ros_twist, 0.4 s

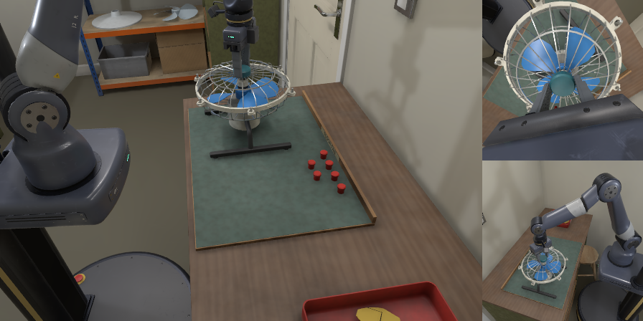R 476 279 1032, 1 0 -100, 39 92 0, 47. Base. Camera 474 -633 1465, -1 77 -64, 100 -2 -4

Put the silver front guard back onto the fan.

twist: {linear: {x: 0.001, y: 0.000, z: 0.001}, angular: {x: -0.01, y: 0.00, z: -0.01}}
gripper: {position: 0.064}
cmd_vel: {linear: {x: 0.000, y: 0.000}, angular: {z: 0.000}}
